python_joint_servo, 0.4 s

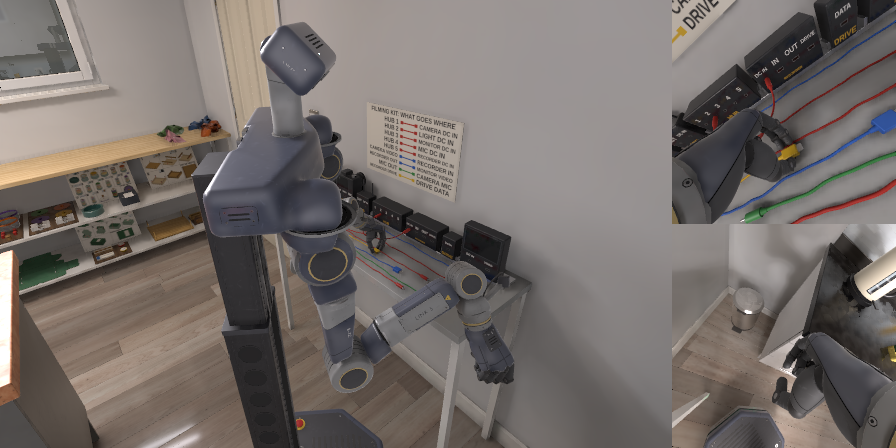R joints -14 11 0 105 -24 -105 68, 430 -187 111, -4 21 -98, 46 -86 -20, 6, tips 18 32 106, 18 62 108, 6 44 75, -10 40 66, -21 39 60. L joints 33 -9 33 101 28 -63 -33, 272 475 17, 4 -7 -100, -81 -58 1, 19, tips 15 -29 125, 24 -64 126, 6 -64 125, -10 -40 66, -21 -40 59. Torso joints 722. Base. Camera 103 -751 835, 1 87 -49, 100 -4 -5
right.servo_j([-0.242, 0.194, 0.008, 1.839, -0.426, -1.830, 1.189])
right.gripper.move(0.006)
right.move_thumb(0.018, 0.032, 0.106)
right.move_index(0.018, 0.062, 0.108)
right.move_middle(0.006, 0.044, 0.075)
right.move_ring(-0.010, 0.040, 0.066)
right.move_little(-0.021, 0.039, 0.060)
left.servo_j([0.568, -0.162, 0.572, 1.754, 0.491, -1.101, -0.571])
left.gripper.move(0.019)
left.move_thumb(0.015, -0.029, 0.125)
left.move_index(0.024, -0.064, 0.126)
left.move_middle(0.006, -0.064, 0.125)
left.move_ring(-0.010, -0.040, 0.066)
left.move_little(-0.021, -0.040, 0.059)
torso.move(0.722)
base.move(0.000, 0.000, 0.000)

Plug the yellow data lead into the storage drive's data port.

right.move_thumb(0.018, 0.032, 0.107)
right.move_middle(0.007, 0.044, 0.075)
right.move_ring(-0.010, 0.041, 0.066)
left.servo_j([0.567, -0.163, 0.571, 1.750, 0.492, -1.095, -0.573])
left.gripper.move(0.000)
left.move_thumb(0.016, -0.041, 0.122)
left.move_index(0.023, -0.055, 0.124)
left.move_middle(0.006, -0.058, 0.124)
left.move_ring(-0.010, -0.040, 0.065)
